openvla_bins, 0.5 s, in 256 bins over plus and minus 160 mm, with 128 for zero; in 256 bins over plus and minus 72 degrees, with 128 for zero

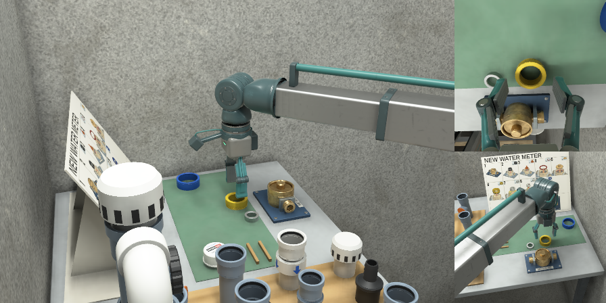R 21 78 1128, 1 91 42, -29 -40 87, 66. Camera 594, -1 -91 -42

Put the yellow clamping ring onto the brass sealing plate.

128 145 136 128 128 128 174
